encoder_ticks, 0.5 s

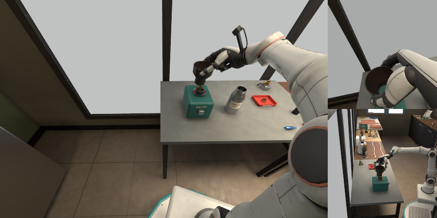R joints 3 3 97 37 53 -22, 678 165 303, 5 71 -70, 100 -8 -1, 98, tips 21 8 177, 33 127 178, 9 127 178, -14 61 80, -31 59 72. Torso joints 345. Base. Camera 18 181 633, 66 21 -72, 30 -95 0
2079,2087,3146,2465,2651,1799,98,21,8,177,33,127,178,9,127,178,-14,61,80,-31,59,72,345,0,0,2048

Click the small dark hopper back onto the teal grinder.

2089,2070,3180,2469,2638,1791,83,23,56,170,32,105,178,9,102,174,-14,62,79,-30,59,73,345,0,0,2048
